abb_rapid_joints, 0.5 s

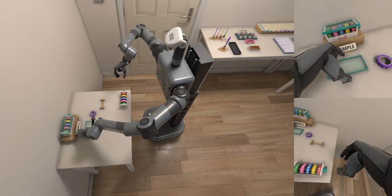R joints 23 85 -5 140 -107 87 -86, 404 -173 156, 2 36 -93, 85 -49 -17, 37, tips 16 20 123, 26 74 125, 6 73 124, -13 40 67. L joints 89 52 -107 76 108 -22 41, 730 150 18, -9 -41 -91, -99 7 7, 49, tips 16 -2 124, 28 -91 125, 6 -44 75, -13 -40 67. Torso joints 607. Base. Camera 439 606 1105, -16 -48 -86, -96 27 3
T_ROB_R: MoveAbsJ [23.1,84.8,-5.1,139.5,-106.7,86.8,-86.0], vmax, fine, tool0;
T_ROB_R: g_MoveTo 37.1;
T_ROB_R: Set_thumb [16.4,20.0,123.3];
T_ROB_R: Set_index [26.0,73.8,124.7];
T_ROB_R: Set_middle [5.6,73.4,124.4];
T_ROB_R: Set_ring [-13.1,39.8,66.8];
T_ROB_L: MoveAbsJ [88.8,51.8,-107.0,76.2,107.7,-22.0,40.6], vmax, fine, tool0;
T_ROB_L: g_MoveTo 49.3;
T_ROB_L: Set_thumb [16.4,-1.7,123.5];
T_ROB_L: Set_index [27.6,-90.9,125.3];
T_ROB_L: Set_middle [5.6,-44.0,74.8];
T_ROB_L: Set_ring [-13.1,-40.1,66.6];
Set_torso [606.5];
Set_base [0.0,0.0,0.0];

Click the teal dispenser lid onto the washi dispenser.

T_ROB_R: MoveAbsJ [23.1,84.8,-5.1,139.5,-106.7,86.8,-86.1], vmax, fine, tool0;
T_ROB_R: g_MoveTo 37.3;
T_ROB_R: Set_thumb [16.5,19.9,123.3];
T_ROB_R: Set_index [26.4,74.1,124.7];
T_ROB_R: Set_middle [5.6,73.4,124.3];
T_ROB_R: Set_ring [-13.1,39.8,67.0];
T_ROB_L: MoveAbsJ [88.3,51.1,-107.5,75.8,107.0,-21.1,41.4], vmax, fine, tool0;
T_ROB_L: g_MoveTo 44.7;
T_ROB_L: Set_thumb [16.9,-7.2,123.5];
T_ROB_L: Set_index [27.1,-86.9,125.1];
T_ROB_L: Set_middle [5.6,-44.2,74.1];
T_ROB_L: Set_ring [-13.2,-40.0,66.7];
